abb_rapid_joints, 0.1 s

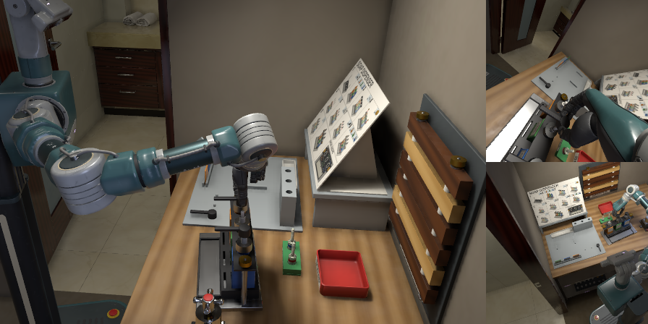R joints 101 66 -88 67 126 -95 -75, 528 -380 213, 0 0 -100, 14 99 0, 17, tips 15 30 124, 24 61 125, 7 63 126, -10 43 56, -22 42 51. Torso joints 655. Base. Camera 357 -1204 750, 18 86 -47, 98 -19 2
MoveAbsJ [101.4,65.8,-88.0,66.9,126.1,-95.3,-75.0], vmax, fine, tool0;
g_MoveTo 17.1;
Set_thumb [14.5,29.9,124.1];
Set_index [23.6,61.5,125.3];
Set_middle [6.6,62.5,125.8];
Set_ring [-10.0,43.2,55.7];
Set_little [-21.8,41.6,51.2];
Set_torso [654.8];
Set_base [0.0,0.0,0.0];

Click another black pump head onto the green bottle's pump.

MoveAbsJ [100.2,66.0,-87.9,66.3,125.7,-94.9,-76.7], vmax, fine, tool0;
g_MoveTo 2.4;
Set_thumb [15.8,48.7,118.3];
Set_index [22.7,53.5,122.1];
Set_middle [5.8,52.4,121.3];
Set_ring [-10.1,43.5,55.5];
Set_little [-21.4,41.6,51.2];
Set_base [0.0,0.1,0.0];
